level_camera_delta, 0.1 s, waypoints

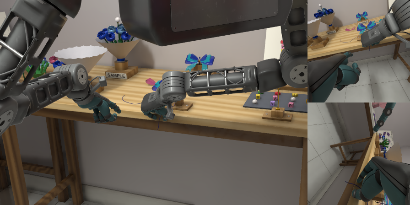R -14 555 1367, 26 75 61, -92 0 39, 11, tips 15 28 125, 15 65 125, 7 44 74, -10 40 66. L -157 516 1191, 28 95 -12, -14 -9 -99, 0, tips 30 -82 89, 28 -146 94, 5 -41 64, -10 -38 59. Base. Camera 1348, -2 34 94, 100 6 0

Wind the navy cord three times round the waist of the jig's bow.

R500500500500500500499t500503500i500498500m500500500r500500499 L501500500501500500501t500499499i500499499m500501500r500500501 B500500500
